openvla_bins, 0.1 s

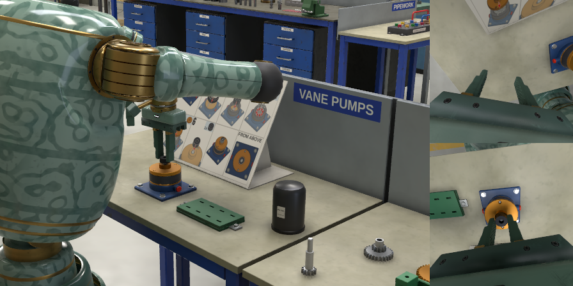R -125 30 1705, 1 95 32, -76 -20 61, 26. L -234 -69 1887, 0 95 31, 16 31 -94, 60. Base. Camera 659, 0 -95 -31

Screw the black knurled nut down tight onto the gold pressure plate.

128 128 128 128 169 142 0 128 128 128 128 128 128 138 128 128 128
